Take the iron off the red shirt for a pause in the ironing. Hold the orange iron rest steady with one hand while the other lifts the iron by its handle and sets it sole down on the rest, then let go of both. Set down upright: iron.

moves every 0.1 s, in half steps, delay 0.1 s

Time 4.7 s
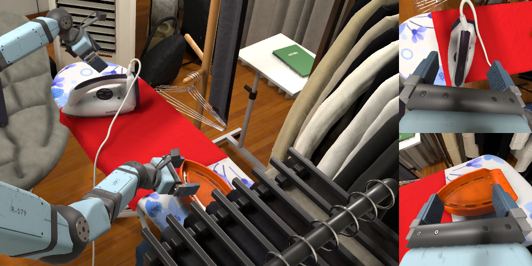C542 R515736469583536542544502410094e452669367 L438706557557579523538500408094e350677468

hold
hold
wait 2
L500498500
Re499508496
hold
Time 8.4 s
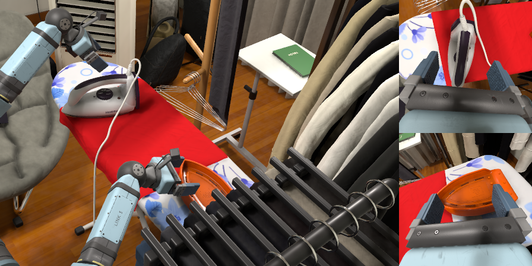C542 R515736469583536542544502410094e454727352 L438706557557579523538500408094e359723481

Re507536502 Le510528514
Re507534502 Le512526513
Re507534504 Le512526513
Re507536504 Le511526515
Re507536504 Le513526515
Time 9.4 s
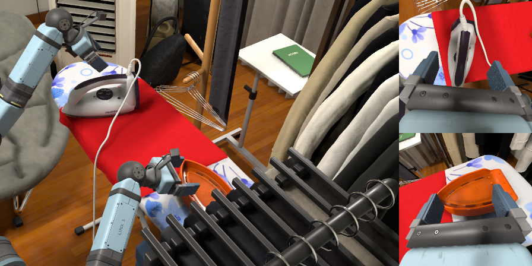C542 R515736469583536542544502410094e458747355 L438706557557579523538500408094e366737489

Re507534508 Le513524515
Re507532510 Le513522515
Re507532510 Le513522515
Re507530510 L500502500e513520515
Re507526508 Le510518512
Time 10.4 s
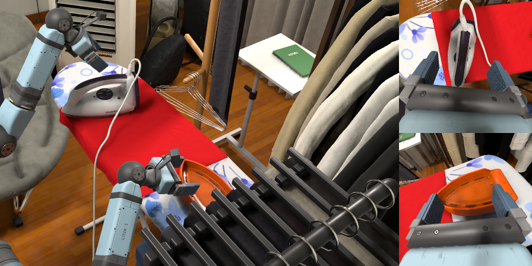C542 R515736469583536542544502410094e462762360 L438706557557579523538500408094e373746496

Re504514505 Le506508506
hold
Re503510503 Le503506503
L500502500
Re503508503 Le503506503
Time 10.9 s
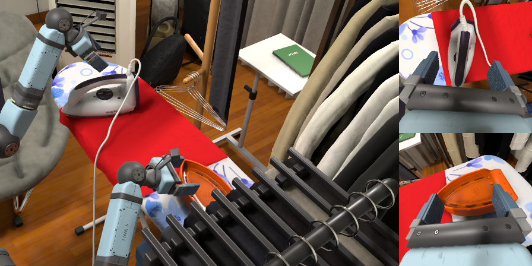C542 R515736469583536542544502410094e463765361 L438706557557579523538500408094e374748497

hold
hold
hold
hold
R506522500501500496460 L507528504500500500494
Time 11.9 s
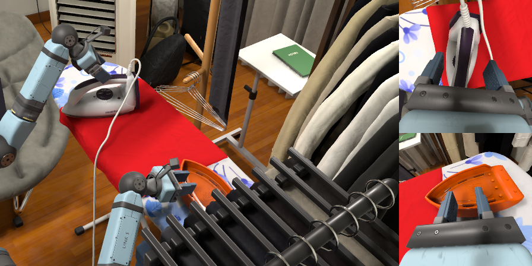C542 R517746469585531543545502411005e462768357 L441725559557579524538500407077e369757491

R500514500500500500500 L500538500
R500506500 L500526500
R500504500 L500514500
L500504500500500500497
L500500500500500500497
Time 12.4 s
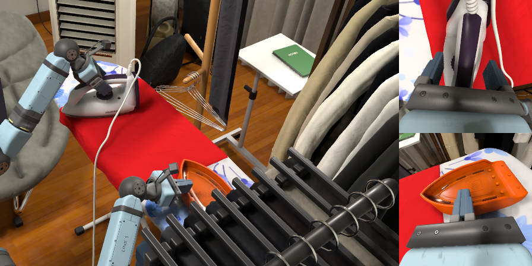C542 R517748469585531543545502411000e462768356 L441731559557579524538500407074e367760489

hold
L500500500
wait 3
R500502500
hold
hold
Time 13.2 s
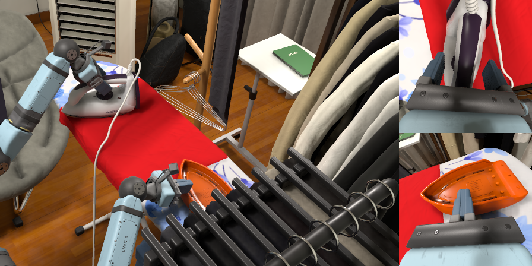C542 R517748469585531543545502411000e462768356 L441731559557579524538500407074e367760489

hold
L500500500500500500460
R500502500 L500500500500500500460
R500504500 L500500500500500500460
L500500500500500500460
L500502500500500500490
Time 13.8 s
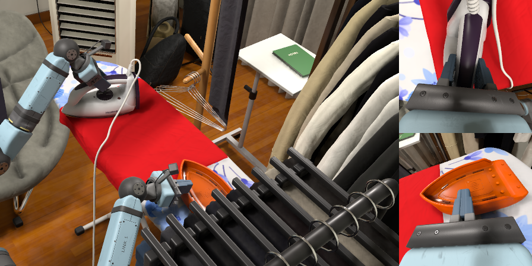C542 R517748469585531543545502411000e462768356 L441731559557579524538500407037e367760489

L500500500500500500490
L501494498500500500490
L503480497
L512462490
L523448478500504500500
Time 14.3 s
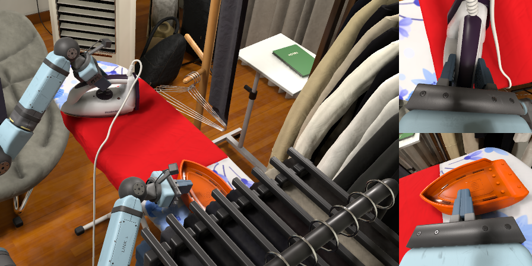C542 R517748469585531543545502411000e462768356 L443728558557579523538500407037e369758489

L538442461500514500500e532474509
L556444445500526500500e538470507
L572452436501532498500e543470497
L576464428502534499500e545474490
L576470427500534500500e545474488
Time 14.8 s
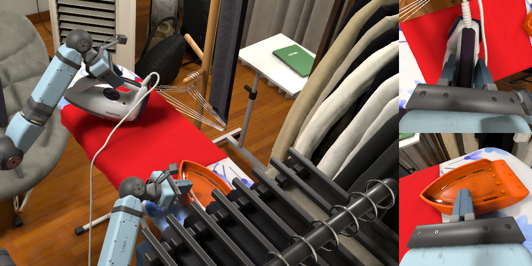C542 R517748469585531543545502411000e462768356 L461715541561579507511500401036e380751489

L576474428500534500500e543474485
L576478428502532499500e543474483
L576482427500530500500e542474481
L576484427500528500500e542474479
L574484427500528500500e542472479
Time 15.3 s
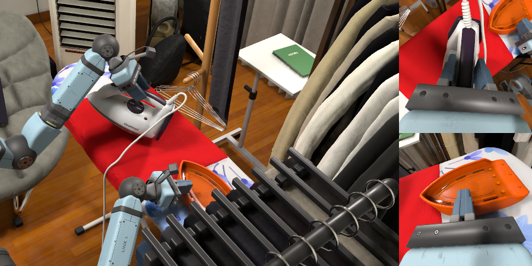C542 R517748469585531543545502411000e462768356 L481712522561579490484500401036e392743484

L574486427500528500500e541470477
L576488428500528500500e541466477
L576490428500526500500e541462477
L574492427500526500500e539462478
L574492427500528500500e538456480
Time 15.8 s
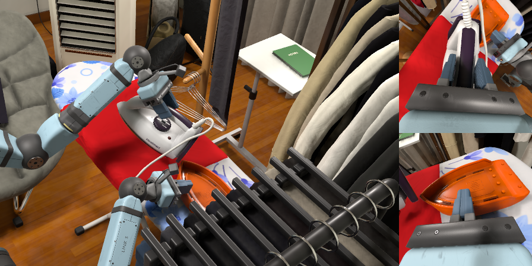C542 R517749469585531543545502411000e462768356 L504711499555579472455500411036e404734478

L574492427500530500500e532448496
L572494428500532500500e531442499
L572496428500534500500e533432498
R500502500 L572496428502534499500e539420492
L573500430500536500500
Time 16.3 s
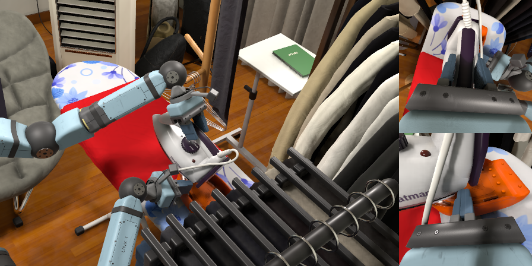C542 R517749469585531543545502411000e462768356 L523712481544579457430500428036e414716476

L565506434500534500500
L554510446499524498500
L539512463499512496500
L525514478
L514510490
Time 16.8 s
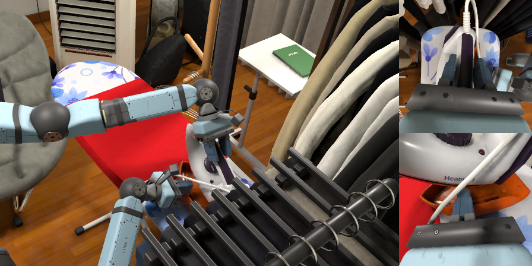C542 R517748469585531543545502411000e462768356 L536716467534579449417500444035e424693467

L505504496
hold
hold
R497504503
hold
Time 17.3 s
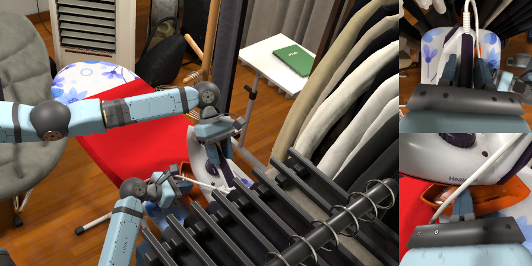C542 R517749469585531543545502411000e462768356 L536716467534579450417500444035e424693466

hold
hold
hold
R497504503
hold
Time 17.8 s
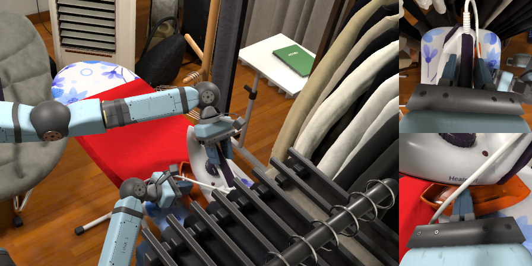C542 R517749469585531543545502411000e462768356 L536717467534579450417500444035e424693466

hold
hold
hold
hold
L498506507
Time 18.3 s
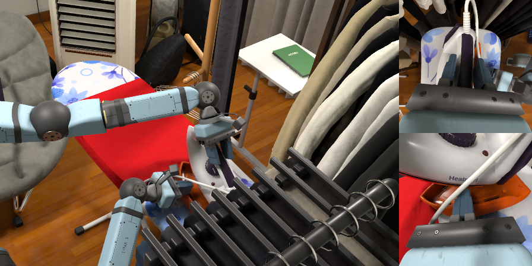C542 R517749469585531543545502411000e462768356 L536717467534579450417500444035e424693466

R496504501 L493510512
L487512521
R499504502 L487516525
L487518525502498499500
L489520524502498499490
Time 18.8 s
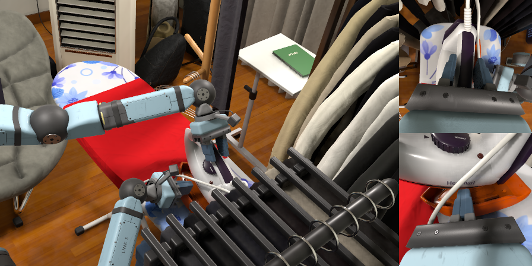C542 R517749469585530543545502411000e462768356 L532718472535578449417500444034e421700469

R498506501 L491518519
L495514512
L499506504
L501500502
L502492501
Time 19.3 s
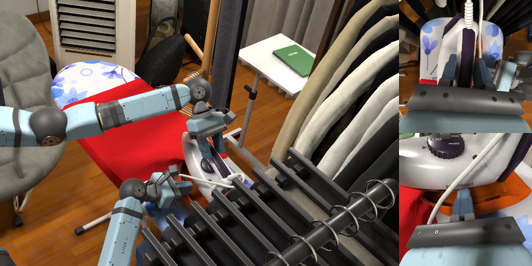C542 R517749469585530543545502411000e462768356 L531719474535579449417500444034e420702471

L502484501
L502476499
R499502502 L502474499
L502476499
L501482498
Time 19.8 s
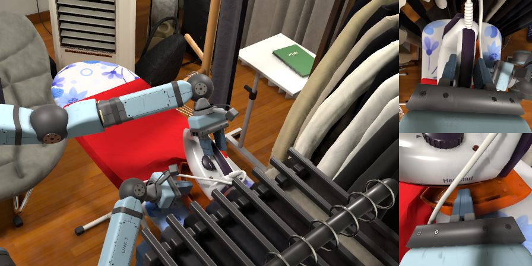C542 R517749469585531543545502411000e462768356 L532715473534579449417500444034e421699471

L499488498
hold
R498502501
L501494502
hold
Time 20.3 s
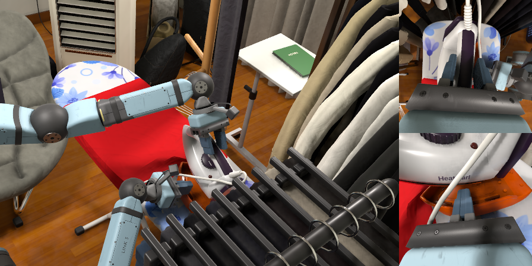C542 R517749469585531543545502411000e462768356 L532714473535579449418500443034e421699471

hold
hold
L501492489
L503492474
L506490458499498498500
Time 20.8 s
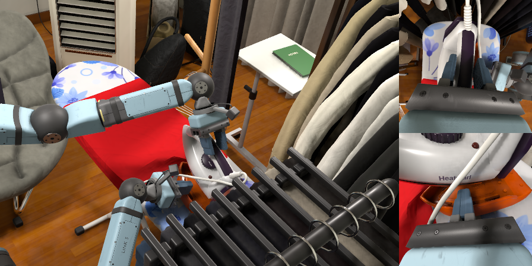C542 R517749469585531543545502411000e462768356 L532714471534579449417500444034e421700469

L510492451
L515492447502496499500e504502484
L521496445499496498500e506494486
R499502502 L522502447e508494479
L522506449e508492472
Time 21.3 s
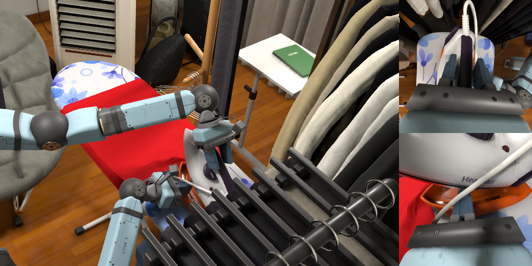C542 R517749469585531544545502411000e462768356 L536715455535579450419500442034e423700464

L517510461499498498500e507496475
L511512476e504500484
L507512488e500502494
L505514494e498504499
L500512506
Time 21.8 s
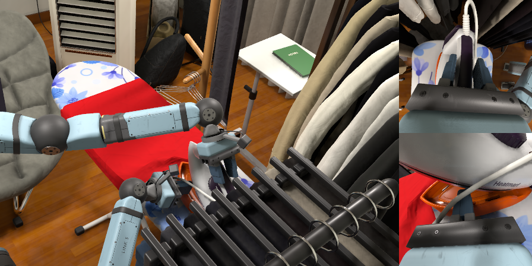C542 R517749469585531544545502411000e462768356 L539717451536579450419500442034e424699460

L497514518
L495514525
L496516528
L495520533
L494522533502498499500
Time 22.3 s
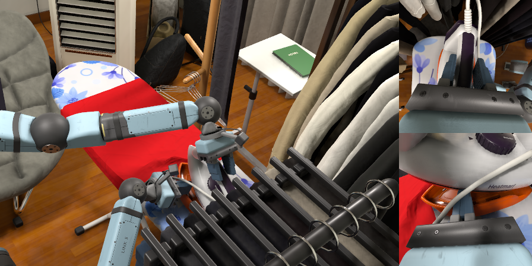C542 R516749469585531544545502411000e462768356 L537721458536578449419500442035e423700463

R502502499 L494524533
R502504499 L496526526
L497524518
L495522510
R504508501 L495520506
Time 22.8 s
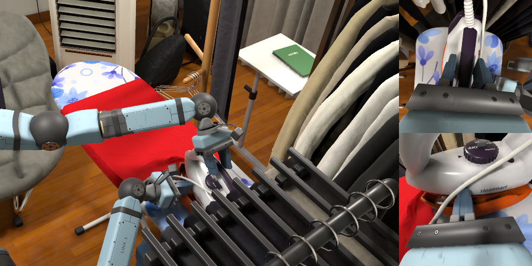C542 R516749469585530543545502411000e462768356 L536723464537579451419501441035e422703467

L497520503
R504508501 L498518501
R504506501
hold
hold
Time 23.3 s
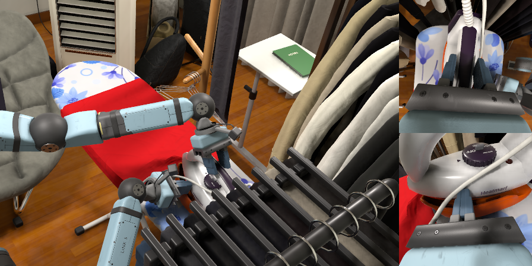C542 R516749469585530544545502411000e462768356 L535724464538578450419501441035e421704467

L501498502500500500500
hold
hold
R502508501
L501496502
hold
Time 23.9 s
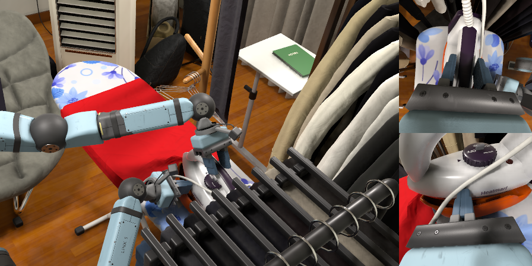C542 R516749469585530544545502411000e462768356 L535724464538578450419502441035e421704467

hold
hold
hold
L499496502500500500500
hold
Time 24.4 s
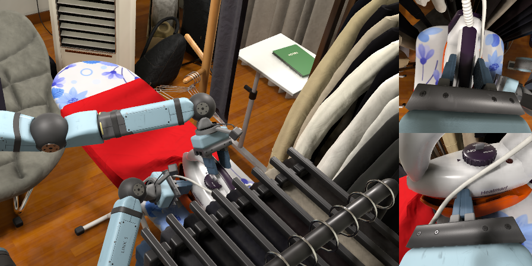C542 R516749469585530543545502411000e462768356 L535724464538578451419501441035e421704467

hold
hold
L500500500500500500520
hold
hold
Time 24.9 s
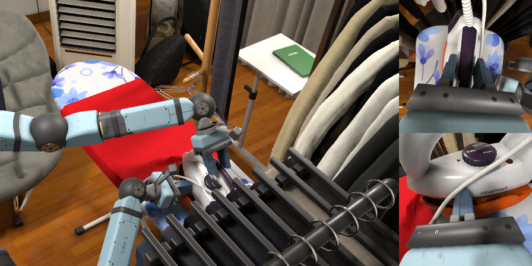C542 R517749469585530543545502411000e462768356 L535723464538578451419501441042e421704467

hold
R502504501
hold
hold
hold
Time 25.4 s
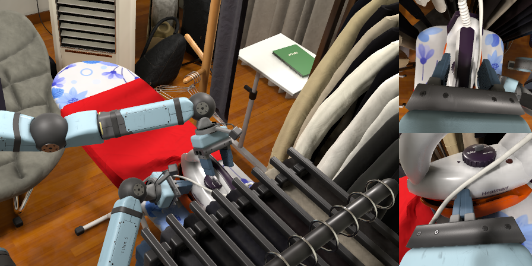C542 R517749469585530543545502411000e462768356 L535723464538578451419501441055e421704467

hold
hold
L502504501499502502500
hold
L500502500500500500500
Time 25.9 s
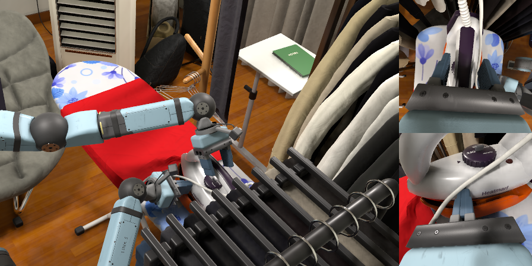C542 R517749469585530543545502411000e462768356 L535724465536579450419500441055e422702467

hold
hold
L502518499506498505500
L501534498509496508500
L503532497509496508500
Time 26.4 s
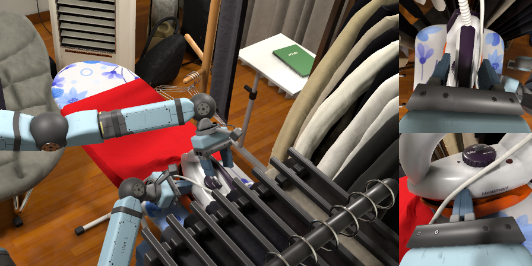C542 R517749469585530543545502411000e462768356 L535726464535581453420500440055e422703466

L502522499509496508500
L502512499508496506500
L502510501506496505500
L502506501503498503500
hold
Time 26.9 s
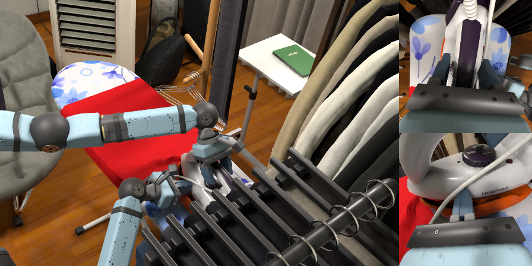C542 R517749469585530543545502411000e462768356 L536731464532586460422500437055e423700464

hold
L500500500500500500460
L500502500500500500460
L501502502500500500460
L501500502500500500460
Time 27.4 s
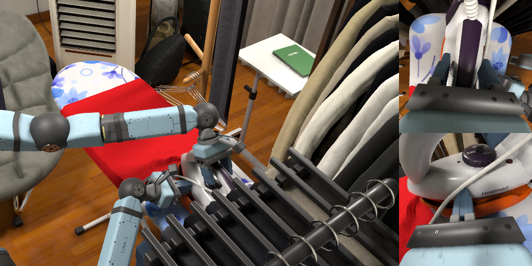C542 R517749469585530543545502411000e462768356 L536731464532586460422500438041e423701464

L500500500500500500464
hold
hold
L502496499
L502490499
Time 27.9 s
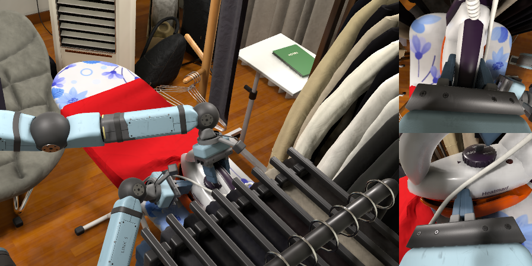C542 R516749469585530543545502411000e462768356 L536731464532586460422500438036e423700464

L500484500497500497500
L499480498492500494500
L499480498489500493500
R500502500 L499484496489500491500
L498484499489498491500
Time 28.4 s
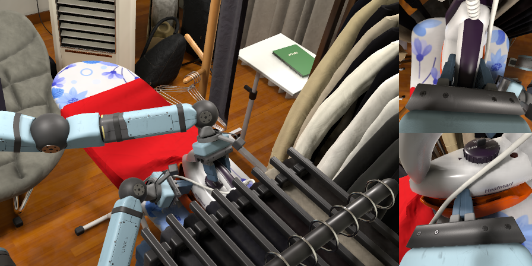C542 R517749469585531543545502411000e462768356 L536728463536581455421500438037e422705466

L498486501489498491500
L500490500492500494500
L500494500
hold
hold
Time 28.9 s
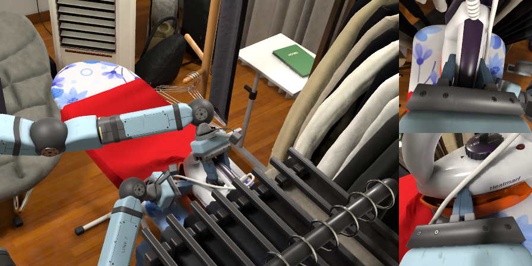C542 R517749469585531543545502411000e462768356 L536727463539577450422500438036e421707466

hold
hold
L498492499
hold
hold
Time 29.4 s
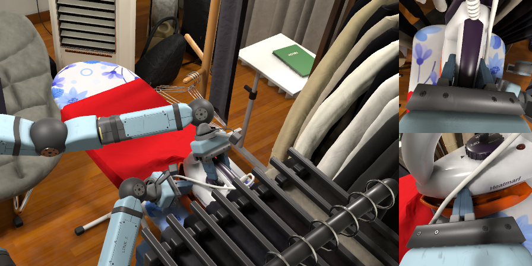C542 R517749469585531543545502411000e462768356 L536727463539577451422500438036e421708466

L500492500
hold
hold
L498496501
L498502499
